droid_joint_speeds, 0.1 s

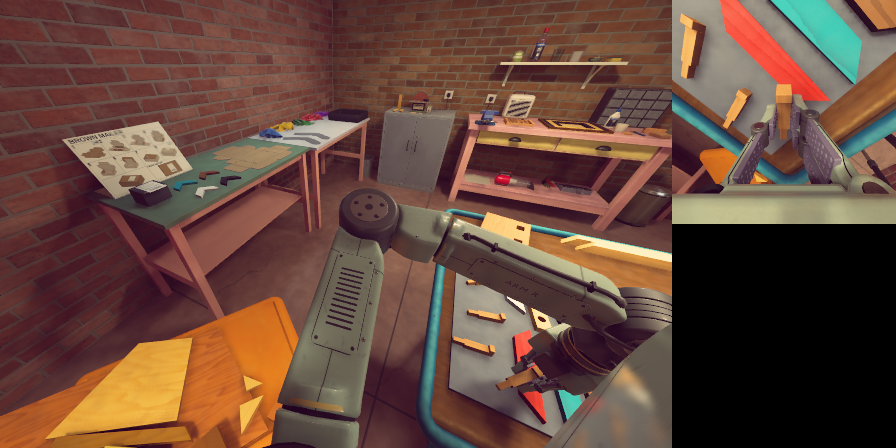R joints 37 107 91 114 -98 -86 132, 216 -462 76, 12 -8 -99, -96 23 -14, 16. Torso joints 612. Base. Head -29 36. Camera 233 -42 578, 71 -39 -58, -48 -88 0

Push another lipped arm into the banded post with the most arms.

[0.13, 0.07, 0.07, 0.10, 0.52, 0.20, -0.74, 1.00, -0.001, 0.000, 0.000, 0.00, 0.00, 0.00]
